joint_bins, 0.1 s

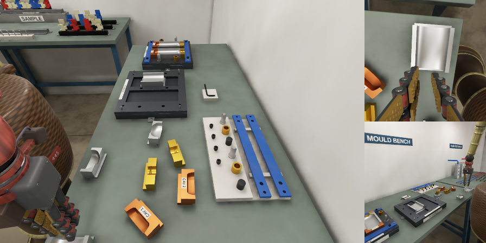R joints 32 7 39 111 1 24 44, 388 -217 95, 0 1 -100, -97 -24 0, 21. Torso joints 315. Camera 629 -333 481, -7 74 -67, 100 9 -1

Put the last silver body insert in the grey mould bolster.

132 132 128 125 128 127 130 110 128
